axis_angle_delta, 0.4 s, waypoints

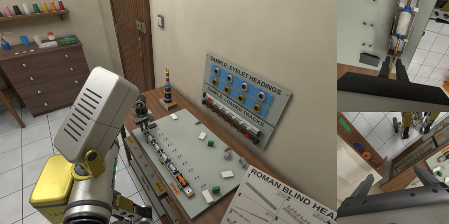R 270 -300 315, 0 0 -100, 0 100 0, 110. L 189 460 56, 0 0 -100, -90 -44 0, 18. Base. Camera 259 -367 862, 8 77 -64, 99 -11 -1

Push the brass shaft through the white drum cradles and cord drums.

right position: 0.0 0.0 0.0
left position: -5.7 11.9 -0.1; rotation: -0.84 -0.43 -0.32 0.2
base: 0.0 0.0 0.0
